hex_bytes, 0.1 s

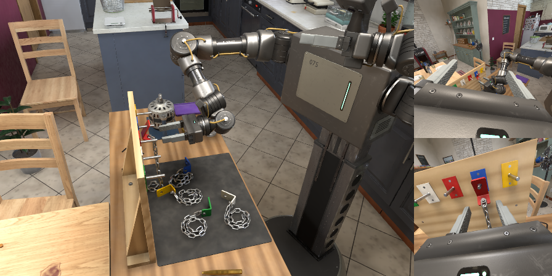R -132 614 845, -96 6 -27, -27 -1 96, 57. L 239 235 686, -86 7 50, 49 33 81, 110. Base. Camera 872, 1 60 80, 100 -2 0

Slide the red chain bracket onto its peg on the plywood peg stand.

80080186F8007EC7FF7B5800800800800800800000800800800
